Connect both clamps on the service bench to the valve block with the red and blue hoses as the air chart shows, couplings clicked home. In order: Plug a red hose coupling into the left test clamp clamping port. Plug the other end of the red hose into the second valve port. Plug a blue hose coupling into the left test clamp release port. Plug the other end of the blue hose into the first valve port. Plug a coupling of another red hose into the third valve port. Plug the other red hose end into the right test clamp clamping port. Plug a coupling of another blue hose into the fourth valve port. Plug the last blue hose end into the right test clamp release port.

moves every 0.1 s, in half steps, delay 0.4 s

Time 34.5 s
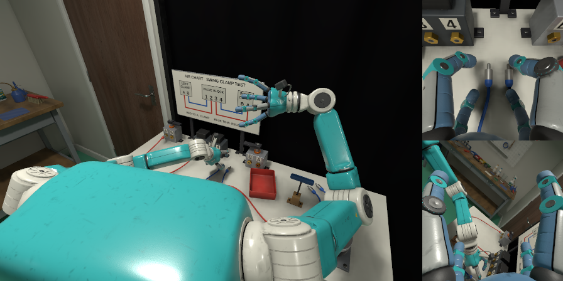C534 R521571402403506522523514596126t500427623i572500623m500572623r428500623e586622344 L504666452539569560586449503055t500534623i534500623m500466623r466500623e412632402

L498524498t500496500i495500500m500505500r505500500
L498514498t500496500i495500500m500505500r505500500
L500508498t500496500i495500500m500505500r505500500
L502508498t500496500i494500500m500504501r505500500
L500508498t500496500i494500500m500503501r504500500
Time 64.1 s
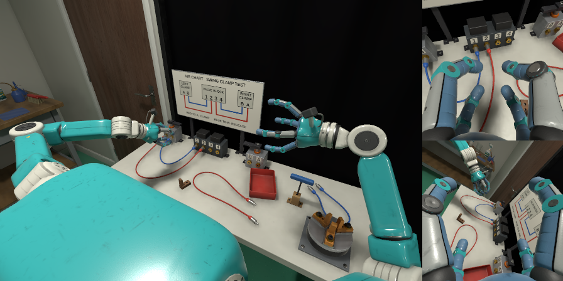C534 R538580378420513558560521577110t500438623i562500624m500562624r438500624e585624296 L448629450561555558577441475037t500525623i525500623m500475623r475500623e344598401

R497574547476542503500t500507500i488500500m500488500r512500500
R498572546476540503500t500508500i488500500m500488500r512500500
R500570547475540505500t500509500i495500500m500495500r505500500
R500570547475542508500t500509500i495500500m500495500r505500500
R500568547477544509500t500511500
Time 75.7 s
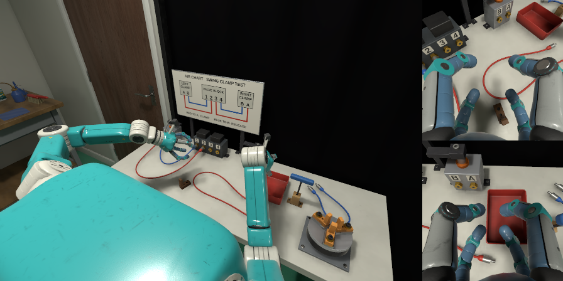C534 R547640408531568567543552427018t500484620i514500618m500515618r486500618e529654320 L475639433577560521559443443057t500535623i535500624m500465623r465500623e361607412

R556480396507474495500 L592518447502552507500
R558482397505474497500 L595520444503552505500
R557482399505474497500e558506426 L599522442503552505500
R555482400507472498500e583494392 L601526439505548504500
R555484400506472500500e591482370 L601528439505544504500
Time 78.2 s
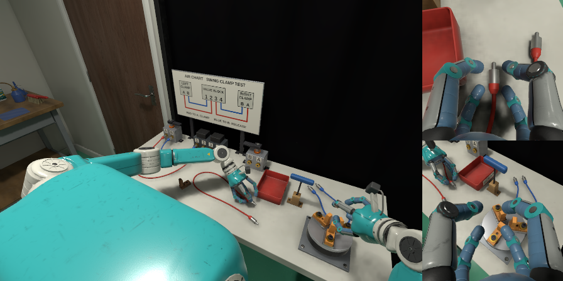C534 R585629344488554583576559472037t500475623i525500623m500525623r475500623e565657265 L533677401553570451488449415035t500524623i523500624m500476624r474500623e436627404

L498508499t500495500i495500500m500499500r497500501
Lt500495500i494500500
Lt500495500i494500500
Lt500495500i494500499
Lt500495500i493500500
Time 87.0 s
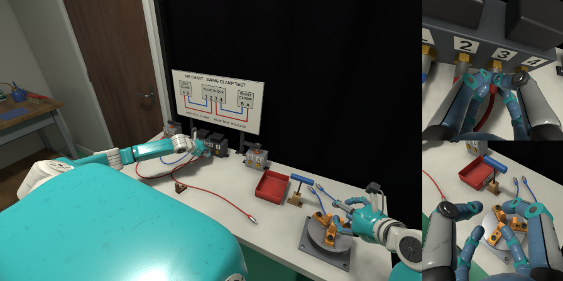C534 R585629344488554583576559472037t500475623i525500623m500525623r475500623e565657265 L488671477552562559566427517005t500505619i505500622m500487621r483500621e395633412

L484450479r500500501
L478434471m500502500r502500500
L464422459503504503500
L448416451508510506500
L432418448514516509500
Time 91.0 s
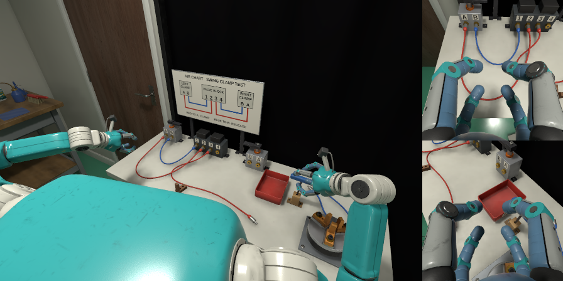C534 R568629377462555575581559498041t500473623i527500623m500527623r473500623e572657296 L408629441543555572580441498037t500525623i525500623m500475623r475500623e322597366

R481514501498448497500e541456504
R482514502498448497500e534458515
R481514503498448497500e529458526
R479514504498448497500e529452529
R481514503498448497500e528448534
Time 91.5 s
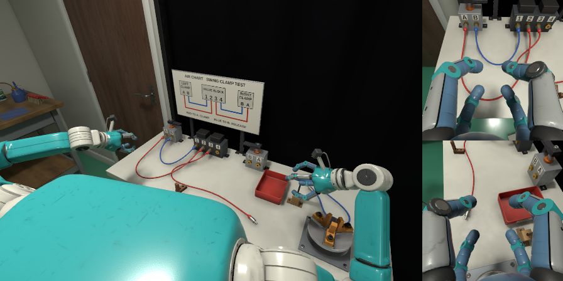C534 R563634378434557549575558533058t500465623i536500623m500536623r464500623e582648297 L408629441543555572580441498037t500525623i525500623m500475623r475500623e322598366

R481514503498448497500e522450540
R481512503499448498500e515452548
R479512504499448498500e510452551
R479512504499448496500e504454557
R481512503499448496500e497458560
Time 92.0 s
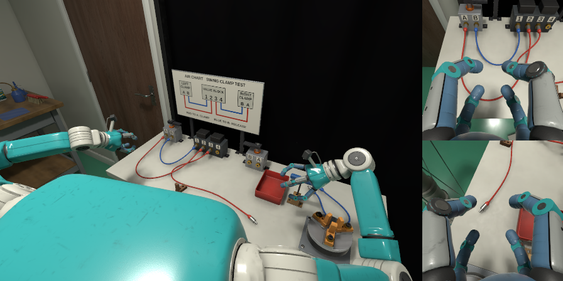C534 R558638378420559512552557564058t500465623i536500623m500536623r464500623e589635306 L409629441543555572580441498037t500525623i525500623m500475623r475500623e322598366

R479510504501448497500e492458560
R479510504502448496500e488458561
R478510503502448496500e487452559
R477510501501446497500e486440558
R477508501501448497500e483434557
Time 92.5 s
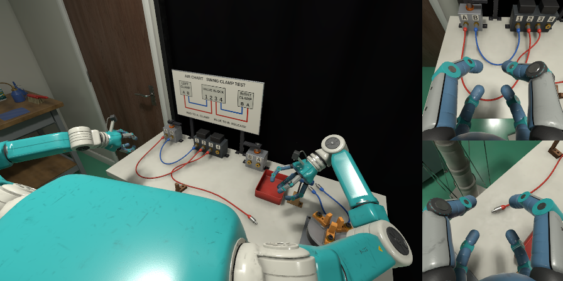C534 R553641379424561477521556580058t500465623i536500623m500536623r464500623e590625318 L409629441542555572580441498037t500525623i525500623m500475623r475500623e322598366

R478508503503448498500e477432559
R477508501503448498500e470438556
R477508501502448499500e461446557
R477508501502448499500e456454556
R477508501503446498500e454462550 L497496499
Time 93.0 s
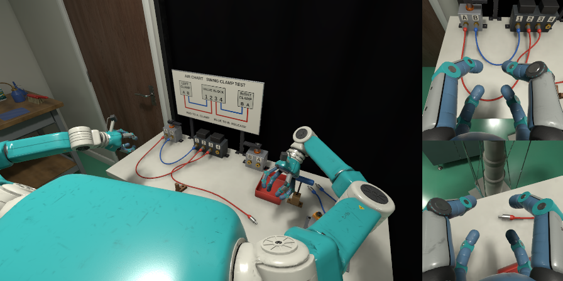C534 R547644379445563445482555582058t500465623i536500623m500536623r464500623e586611334 L409629441543555572580441498037t500525623i525500623m500475623r475500623e322598366

R477510501503446498500e452466544
R476510500503448498500e453472541
R474508501504448499500e454470536 L501498497
R474510501503448501500e452468532
R473510499503448501500e451466531 Le500502500
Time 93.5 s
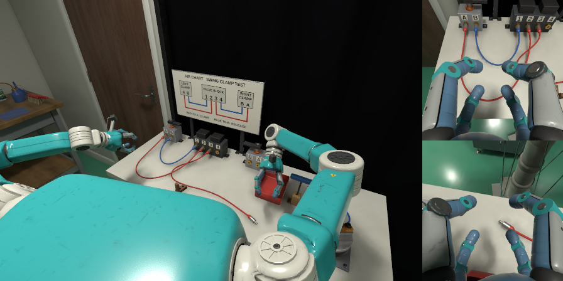C534 R542647379482566427442553562058t500465623i536500623m500536623r464500623e572595350 L408629441543555572580441498037t500525623i525500623m500475623r475500623e322597366

R473512499503448501500e448466527
R472516497503448501500e447470526
R470520498504450502500e445472525
R473532499504456502500e452482518
R480542499503464501500e459506518
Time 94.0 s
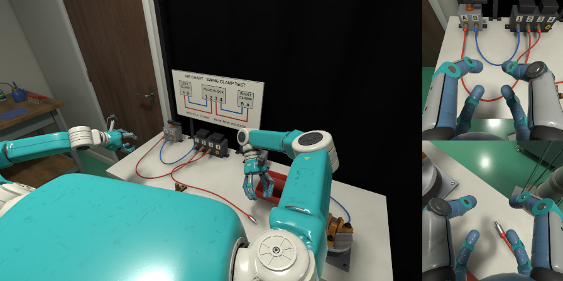C534 R536651380518568429419552529058t500465623i536500623m500536623r464500623e559587359 L409630441543555572580441498037t500525623i525500623m500475623r475500623e322598366

R487544499503478501500
R494536499
R498520497500498500500
R499504498
hold
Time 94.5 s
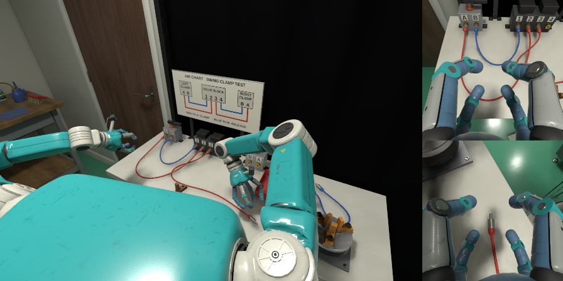C534 R530660380542569441414551499058t500465623i536500623m500536623r464500623e548585363 L409629441543555572580441497037t500525623i525500623m500475623r475500623e322598366

hold
R503512498t500504500i496500500m500496500r504500500
R506526498t500510500i489500500m500490500r511500500
R508540497501498502500t500511497i485500496m500484496r515500496
R505546497t500502500i498500500m500498500r502500500
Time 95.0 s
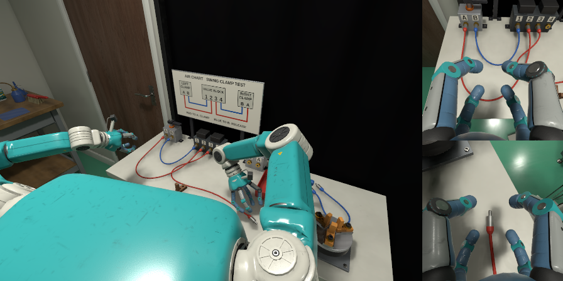C534 R530663380542569442414551498058t500465623i536500623m500536623r464500623e547587364 L409629441543555572580441498037t500525623i525500623m500475623r475500623e322598366

R503542498t500502499i496500499m500496499r503500499
R500532500t500517493i477500490m500478489r522500490
R499520498t500501501i499500501m500499501r501500501e491514504
R499512498t500509497i486500495m500486495r514500495e494508502
Rt500492504i511500505m500511505r489500505e496500501
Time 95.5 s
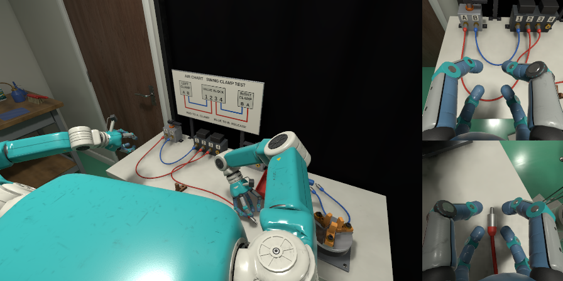C534 R531674380542570442414550498040t500473622i527500622m500526622r473500622e546595364 L409629441543555572580441498037t500525623i525500623m500475623r475500623e322598366

Rm500508503
R501500497m500511504r490500504
Rm500505502r495500502
Rr499500501
hold
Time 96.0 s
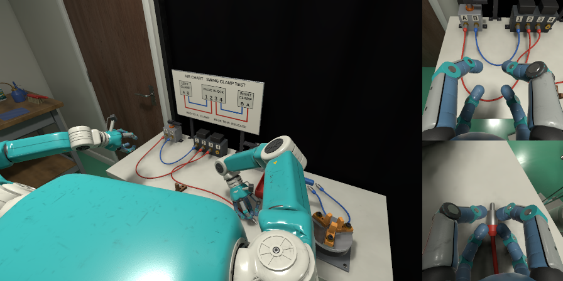C534 R531677380542570442414550498029t500478622i520500621m500520621r479500621e545596364 L409629441543555572580441497037t500525623i525500623m500475623r475500623e322598366

Rr499500500
Rm500501500r499500500
hold
R499498498t500505500i496500500m500495500r504500500
R499502498499500498500
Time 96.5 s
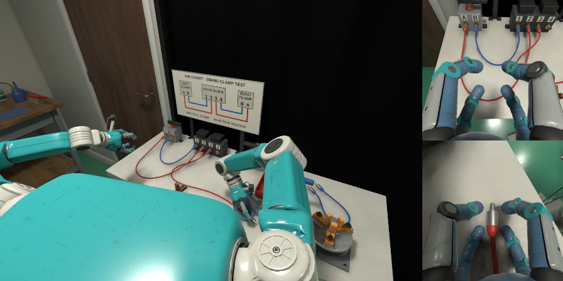C534 R531677380542570442414550498036t500475623i524500623m500525623r476500623e545596364 L409629441543555572580441498037t500525623i525500623m500475623r475500623e322598366

R499504498i496500500r504500500
R499504498t500505500i495500500m500495500r504500500
Rt500505500m500496500r504500500
R501502497i495500500m500496500r503500501
Rt500505500i495500500m500501500r498500500
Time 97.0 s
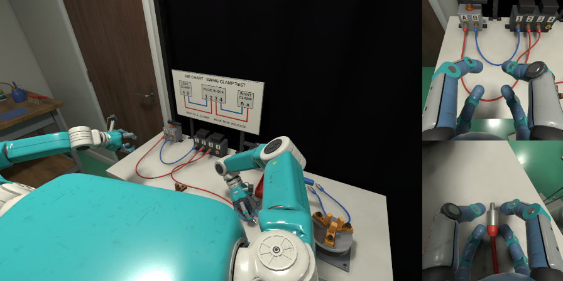C534 R531678380543569442414551497027t500480623i521500623m500520623r480500623e544597364 L409629441543555572580441498037t500525623i525500623m500475623r475500623e322598366

Rt500505500i495500500m500502500r497500500
Ri495500500r497500500
Rt500505500i495500500
Rt500505500i495500500
Rt500505500i495500500
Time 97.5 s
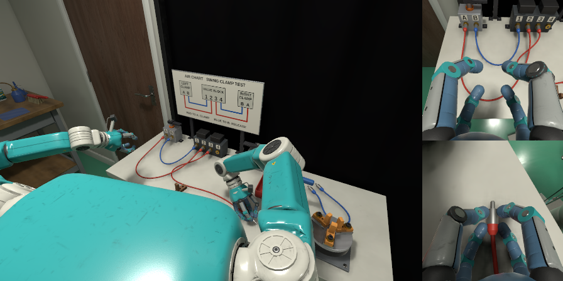C534 R531678380543569442414551497018t500486623i516500623m500517623r482500623e544598364 L409629441543555572580441497037t500525623i525500623m500475623r475500623e322598366

Rt500505500i495500500
Rt500500499i494500500
Rt500499499i494500499
Rt500516490i478500485m500480490r519500491
Rt500529477i463500462m500463471r536500472
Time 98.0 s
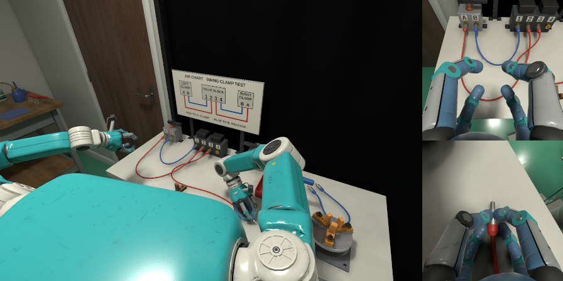C534 R531678380543569442414551497012t500492624i509500624m500518622r482500622e544598364 L409629441543555572580441497037t500525623i525500623m500475623r475500623e322598366

R499494498t500536464i458500440m500457453r544500453
R499486498t500533466i459500443m500459455r542500455
R500468500500498500500t500532467r542500455
R501444502500494500500t500528474i462500454m500461462r539500463
R499422503498486501500t500524481i466500465m500466472r534500473
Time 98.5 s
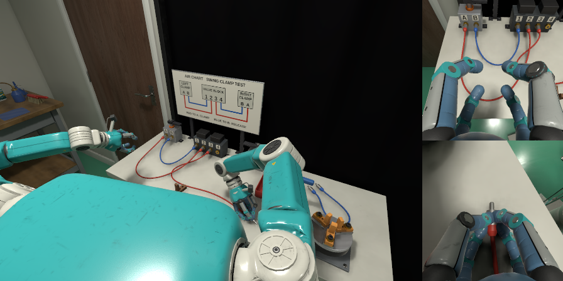C534 R531678380543569442414551497005t500496621i505500623m500515621r484500621e544597364 L409629441543555572580441497037t500525623i525500623m500475623r475500623e322598366

R500402507493476500500t500523481e501436497
R500398514488466501500e480424499
R501406519486456500500e462424501
R499428520484452498500e455440501
R500450524483452497500e452454501
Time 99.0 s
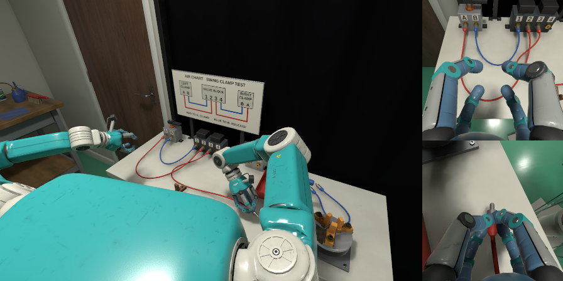C534 R531662381549568445415551487004t500497620i505500622m500515621r484500621e546586364 L409629441543555572580441497037t500525623i525500623m500475623r475500623e322598366

R502470528483450497500e459476503
R501482531483450497500e466488503 L499498498
R501494531485450496500
R501502533486452497500
R502506535486452497500
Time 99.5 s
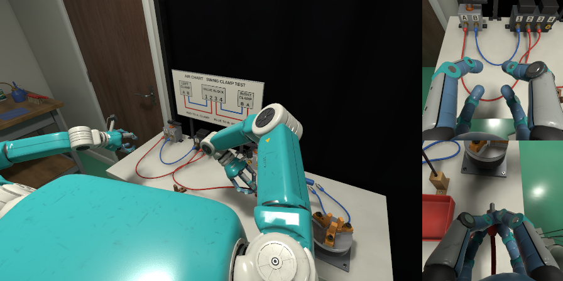C534 R532645388570560462430547446004t500497620i505500622m500515621r484500621e535571364 L409629441543555572580441497037t500525623i525500623m500475623r475500623e322598366

R502508535487450494500
R502508535487450494500
R502508535488450496500e490494499
R502508535488450496500e499494498
R502508535488450496500e506496498
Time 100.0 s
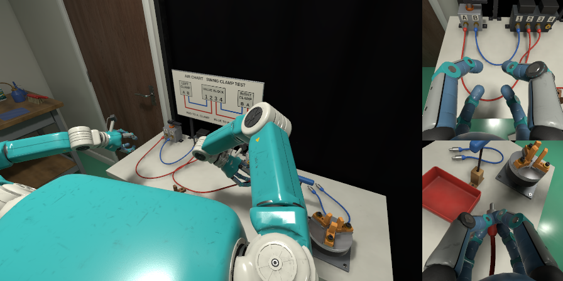C534 R532645397583554486461540417004t500497620i505500622m500515621r484500621e531571365 L409629441543555572580441498037t500525623i525500623m500475623r475500623e322598366

R503508537486450497500
R505510540488450496500
R507520543488450496500
R511532548488450496500
R516550552489456495500t500525479i464500461m500465469r535500470
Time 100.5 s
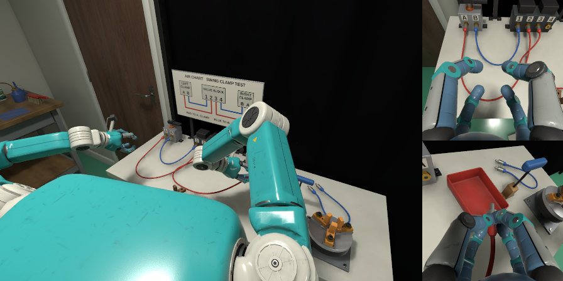C534 R533648409584550523510528404004t500497620i505500622m500515621r484500621e530571364 L408629441543555572580441497037t500525623i525500623m500475623r475500623e322598366

R522570558492464496500t500527474i462500454m500462463r538500464e527564508
R526572560496474498500t500530470i460500448m500459457r541500458e533578507
R528558553497484499500t500531468i459500444m500458454r542500455e528572503 Le499500498
R523536542500492500500e523558499
R517520529500496500500e514544500
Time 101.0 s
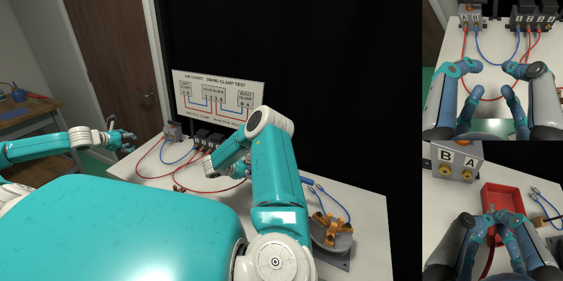C534 R536659424571550550549516415004t500497620i505500622m500515621r484500621e534578366 L408629441543555572580441498037t500525623i525500623m500475623r475500623e322598366

R511510517t500529471i460500449m500460458r540500459e511524498
Rt500526477i463500459m500463467r536500468e503510501
R501500497t500523481i466500465m500466472r533500473
hold
hold
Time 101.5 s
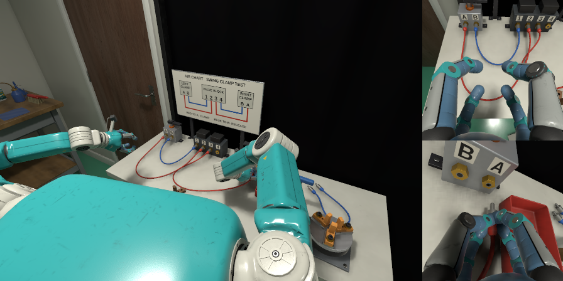C534 R541669435567550555556514418004t500497620i505500622m500515621r484500621e539591366 L408629441543555572580441498037t500525623i525500623m500475623r475500623e322598366

R500496507502500499500
R503494515
R502496518502500499500
R501496516
R502496511
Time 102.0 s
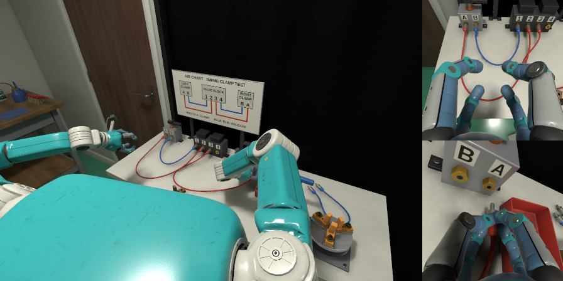C534 R542670435567550555556515418004t500497620i505500622m500515622r484500621e540592366 L409629441543555572580441498037t500525623i525500623m500475623r475500623e322598366

R504496507
hold
hold
hold
R500496500
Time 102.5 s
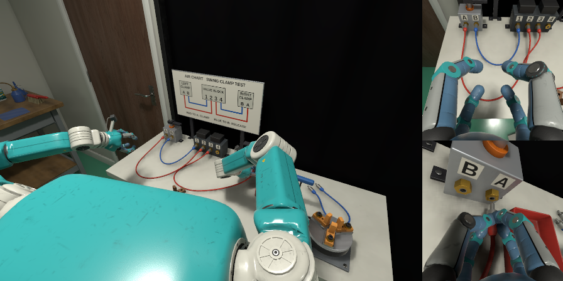C534 R542669440567549555556515419004t500497620i505500622m500515622r484500621e538594366 L408629441543555572580441498037t500525623i525500623m500475623r475500623e322598366

R502496503
R503496505
R504498507
R504498507
R506496508
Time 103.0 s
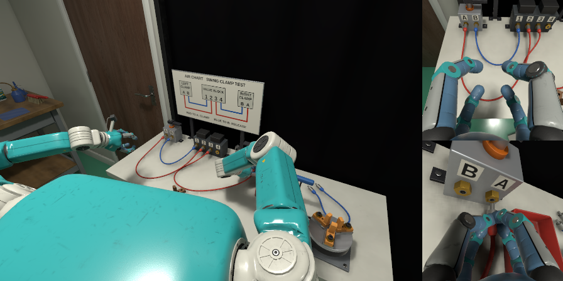C534 R543669440567549555556515419004t500497620i505500622m500515622r484500621e538594366 L408629441543555572580441498037t500525623i525500623m500475623r475500623e322598366

R506496508
R507496510t500526477i463500458m500463466r537500467
R511496512t500528473i461500451m500460460r539500461
R512496514t500530468i459500444m500458454r541500455
R512496514
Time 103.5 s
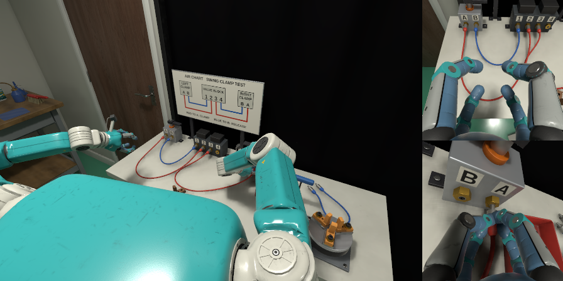C534 R544669442567549555556515418004t500497620i505500622m500515621r484500621e538595366 L408629441543555572580441497037t500525623i525500623m500475623r475500623e322598366

R516496516
R518496519t500530469
R519496521i460500445
R520496523
R522494522
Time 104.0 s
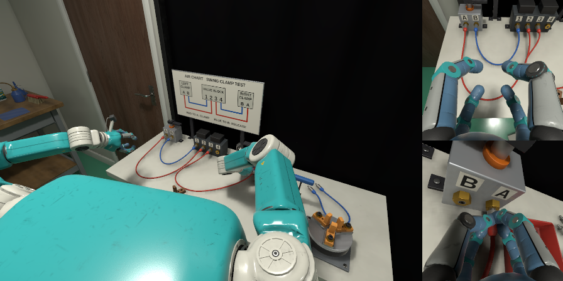C534 R545669443567550555556514418004t500498620i505500622m500515621r484500621e538596366 L408629441543555572580441497037t500525623i525500623m500475623r475500623e322598366

R525494527504498499500
R527494530
R502502503500500500500
hold
hold
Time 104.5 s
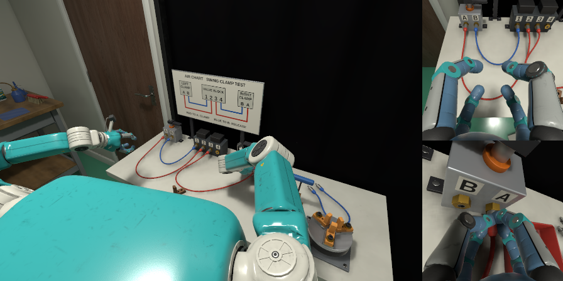C534 R545669444567551555556515418004t500498620i505500622m500515621r484500621e538597366 L408629440543554572580440497037t500525623i525500623m500475623r475500623e322598366

R503502505
hold
hold
R501500502t500530470i460500446m500458455r541500456
R500498500t500520481i467500464m500465469r534500470
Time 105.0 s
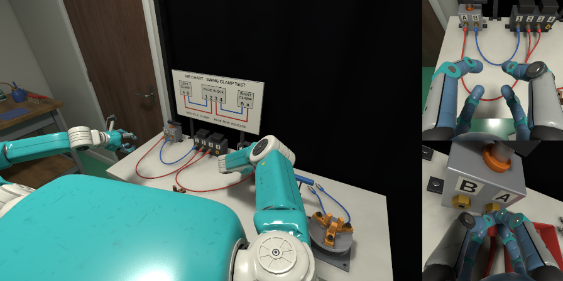C534 R545669444567550555556515418004t500498620i505500622m500515622r485500621e538597366 L408629441543555572580441497037t500525623i525500623m500475623r475500623e322598366

R499498498t500497497i492500490m500487492r513500492
Rt500479503i517500500m500507501r493500501
Rt500478504i519500502m500511502r489500502
R499494498m500512502r489500502
R493484493m500510501
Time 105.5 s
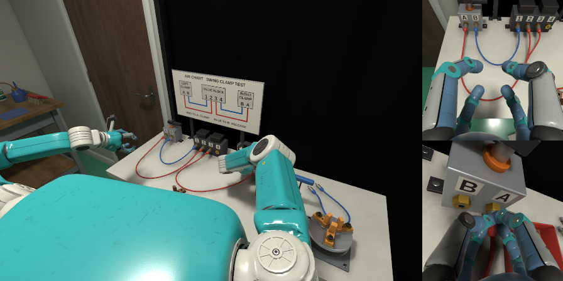C534 R545669444567550555556514418004t500497619i506500621m500515621r485500621e538597366 L408629441543555572580441498037t500525623i525500623m500475623r475500623e322598366

R486468486m500503501r498500501
R482448476i502500500m500499500
R482430466r501500500
R497422449504492507500
R515420432511484512500
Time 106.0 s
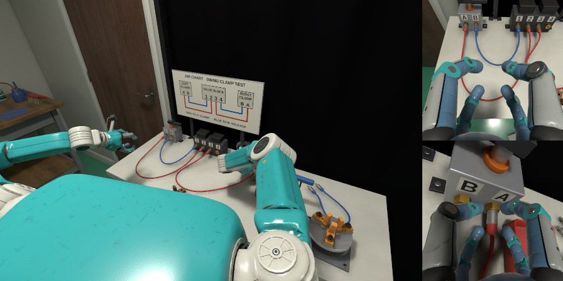C534 R544668444567551555556514418038t500476623i524500623m500527623r474500623e538595366 L409629441543555572580441498037t500525623i525500623m500475623r475500623e322598366

R538424417515476519500e601398435
R551432408517470525500e622412406
R556440404516466530500
R560444407512466533500
R559448412510466532500
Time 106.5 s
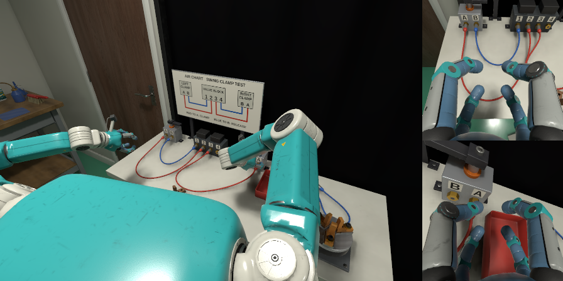C534 R546647429556551565563525427037t500475623i525500623m500525623r474500623e555570358 L408629441543555572580441497037t500525623i525500623m500475623r475500623e322598366

R555454417508468530500
R548458427505472528500e574514330
R540466442503478522500e546522361
R528476462503484515500e525518404
R513488484500492507500e508510458
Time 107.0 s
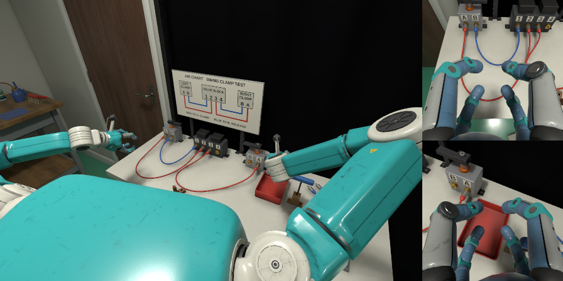C534 R561634406517554582571551452037t500475623i525500623m500525623r474500623e589560318 L408629441543555572580441497037t500525623i525500623m500475623r475500623e322598366

hold
hold
hold
B504500500
B515500500
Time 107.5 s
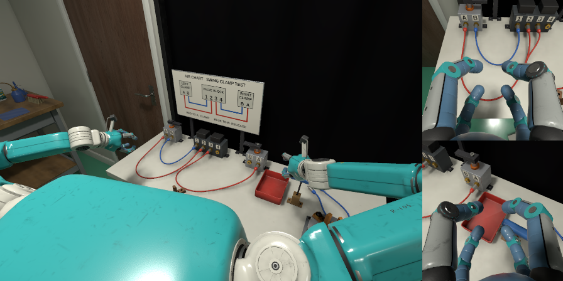C534 R568629397500555583570559460037t500475623i525500623m500525623r474500623e596563296 L408629441543555572580441498037t500525623i525500623m500475623r475500623e322598366

B528500500
B534500500
B529500500
B517500500
hold
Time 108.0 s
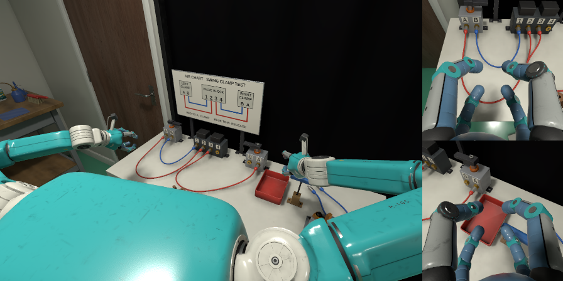C534 R569629403501555584570559460037t500475623i525500623m500525623r474500623e598563303 L410629447543554572580441497037t500525623i525500623m500475623r475500623e324598373

hold
hold
hold
hold
hold
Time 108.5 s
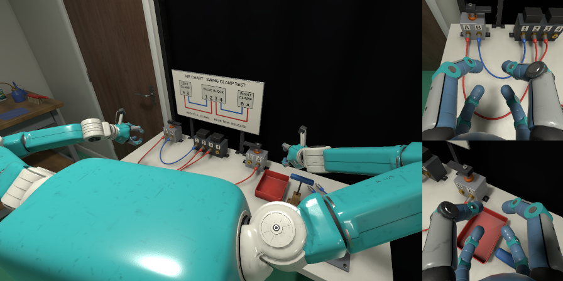C534 R571629411501555584570559460037t500475623i525500623m500525623r474500623e600563310 L412629454543555572580441497037t500525623i525500623m500475623r475500623e326598380

hold
hold
hold
R500496500
R496492505503498501500
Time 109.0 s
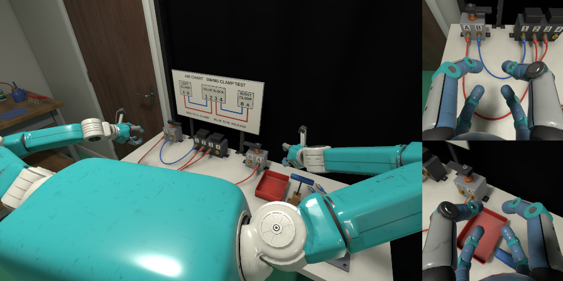C534 R571629411501555583570559460037t500475623i525500623m500525623r474500623e600563311 L412629455543555572580441498037t500525623i525500623m500475623r475500623e326598380

R494486513507494503500
R493480522511490505500
R491476530513486506500
R488470532515484504500
R487466535516480506500
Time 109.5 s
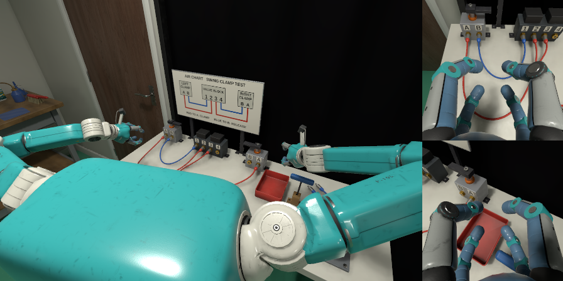C534 R571628413498553585571561463037t500475623i525500623m500525623r474500623e600563311 L412629455543555572580441498037t500525623i525500623m500475623r475500623e326598380

R487464535516478506500
R491466533517476503500
R495466528516474502500
R500470522511474502500
R508476516507476500500
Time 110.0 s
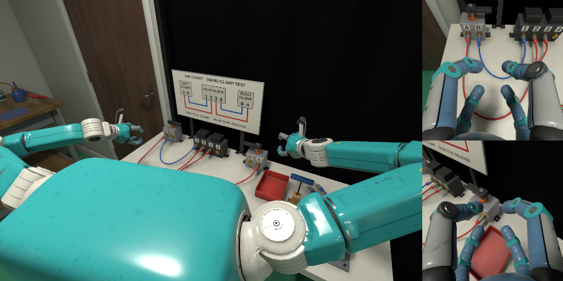C534 R567620422481541589571568483037t500475623i525500623m500525623r474500623e601567313 L412629455543555572580441498037t500525623i525500623m500475623r475500623e326598380

R518486509504478495500e509536499
R529494504500480493500e509540496
R543504495494484492500e507534493
R554510490491488489500e506532491
R565516485487494487500e507534488
